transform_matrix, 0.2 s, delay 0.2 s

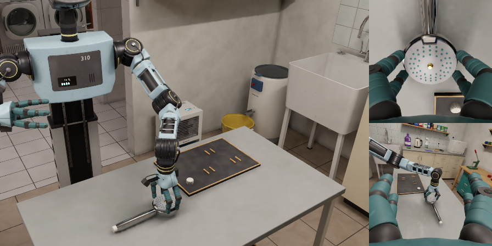R 435 -172 400, 20 98 -7, 97 -18 18, 112, tips 19 -66 131, 19 66 131, -19 66 131, -19 -66 131. L 567 172 40, 0 0 -100, -99 -11 0, 76, tips 19 46 131, 19 -47 131, -19 -46 131, -19 46 131. Base. Camera 1518 -270 932, -77 41 -48, 45 89 3
right matrix: -0.159 0.968 0.195 0.435 0.102 -0.180 0.978 -0.172 0.982 0.176 -0.070 0.400; gripper: 0.112; thumb: 0.019 -0.066 0.131; index: 0.019 0.066 0.131; middle: -0.019 0.066 0.131; ring: -0.019 -0.066 0.131
left matrix: 0.115 -0.993 0.004 0.567 -0.993 -0.115 -0.001 0.172 0.001 -0.003 -1.000 0.040; gripper: 0.076; thumb: 0.019 0.046 0.131; index: 0.019 -0.047 0.131; middle: -0.019 -0.046 0.131; ring: -0.019 0.046 0.131
base: 0.000 0.000 0.000

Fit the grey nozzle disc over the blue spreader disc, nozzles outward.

right matrix: -0.161 0.967 0.195 0.436 0.103 -0.180 0.978 -0.172 0.982 0.177 -0.071 0.400
left matrix: 0.115 -0.993 0.003 0.567 -0.993 -0.115 -0.001 0.172 0.001 -0.003 -1.000 0.040; gripper: 0.087; thumb: 0.018 0.052 0.131; index: 0.019 -0.050 0.131; middle: -0.019 -0.052 0.131; ring: -0.019 0.051 0.131
